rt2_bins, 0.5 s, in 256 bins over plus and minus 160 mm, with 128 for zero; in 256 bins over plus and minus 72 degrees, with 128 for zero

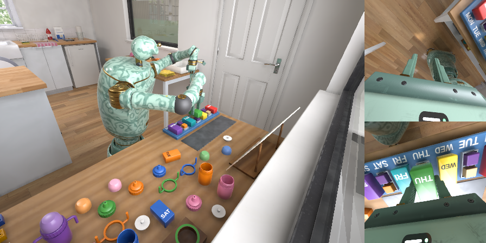R 487 6 885, 0 0 -100, 57 82 0, 44. L 428 338 982, 0 0 -100, -3 -100 0, 39. Base. Camera 519 -1007 1411, -10 85 -51, 99 13 4

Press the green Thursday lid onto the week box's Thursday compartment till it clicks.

0 129 128 100 128 128 127 176 128 128 128 128 128 128 165 128 128 128
